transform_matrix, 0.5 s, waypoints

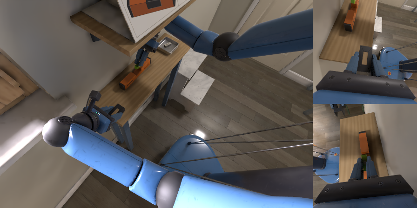R 627 -89 873, -8 64 -76, 99 13 0, 15. L 513 171 868, 7 -69 -72, -99 -11 0, 36. Base. Camera 275 276 1394, 24 -42 -88, -76 -64 10
right matrix: -0.096 0.992 -0.082 0.627 0.755 0.126 0.643 -0.089 0.648 0.000 -0.761 0.873; gripper: 0.015
left matrix: 0.076 -0.994 0.072 0.513 -0.716 -0.105 -0.691 0.171 0.694 0.001 -0.720 0.868; gripper: 0.036
base: 0.000 0.000 0.000

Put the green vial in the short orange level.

right matrix: -0.096 0.992 -0.081 0.627 0.757 0.126 0.641 -0.086 0.646 0.001 -0.763 0.869; gripper: 0.000
left matrix: 0.078 -0.994 0.074 0.513 -0.716 -0.107 -0.690 0.171 0.694 0.001 -0.720 0.869; gripper: 0.027
